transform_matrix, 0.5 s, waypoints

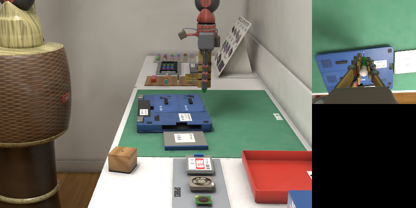R 717 15 133, -1 0 -100, 20 -98 -1, 13. Base. Camera 939 -1521 511, -24 93 -28, 97 25 -1
matrix: 0.980 0.196 -0.014 0.717 0.196 -0.981 0.004 0.015 -0.013 -0.006 -1.000 0.133; gripper: 0.013
base: 0.000 0.000 0.000

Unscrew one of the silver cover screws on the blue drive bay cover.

matrix: 0.163 0.987 -0.007 0.717 0.987 -0.163 -0.002 0.016 -0.003 -0.007 -1.000 0.129; gripper: 0.000
